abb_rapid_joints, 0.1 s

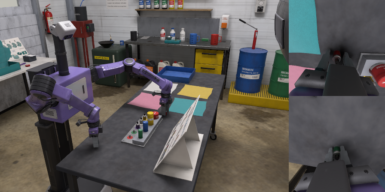R joints 136 31 35 138 -64 -53 70, 329 -143 19, 0 0 -100, 44 -90 0, 24. L joints 102 50 61 74 -51 -87 37, 588 366 20, 0 0 -100, -15 -99 0, 44. Torso joints 672. Base. Camera 1033 -1098 817, -35 85 -40, 93 37 -2
T_ROB_R: MoveAbsJ [135.9,31.2,34.9,137.5,-64.1,-53.5,70.3], vmax, fine, tool0;
T_ROB_R: g_MoveTo 23.6;
T_ROB_L: MoveAbsJ [102.3,49.8,60.7,74.1,-50.9,-87.4,36.9], vmax, fine, tool0;
T_ROB_L: g_MoveTo 43.8;
Set_torso [672.2];
Set_base [0.0,0.0,0.0];

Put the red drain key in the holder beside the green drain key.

T_ROB_R: MoveAbsJ [135.9,31.2,35.0,137.5,-64.1,-53.5,70.3], vmax, fine, tool0;
T_ROB_R: g_MoveTo 0.0;
T_ROB_L: MoveAbsJ [102.4,50.0,60.7,74.2,-50.9,-87.4,36.8], vmax, fine, tool0;
T_ROB_L: g_MoveTo 13.0;
Set_base [0.1,0.0,0.0];
